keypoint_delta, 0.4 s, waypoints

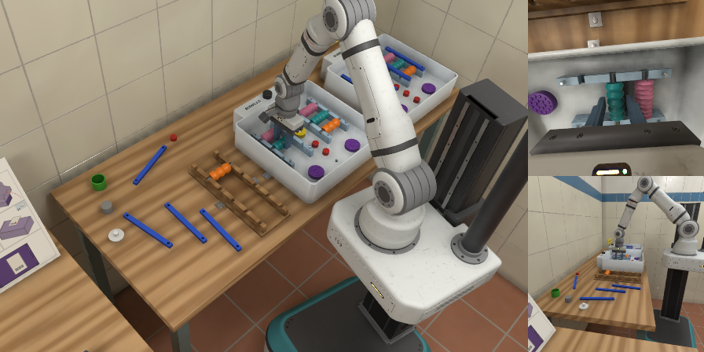R 137 1190 1201, 0 100 0, -70 1 71, 37. Base. Camera 1255, 5 75 66, 100 -7 0

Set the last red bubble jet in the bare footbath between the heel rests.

R491442533500499500501499501 B500500500
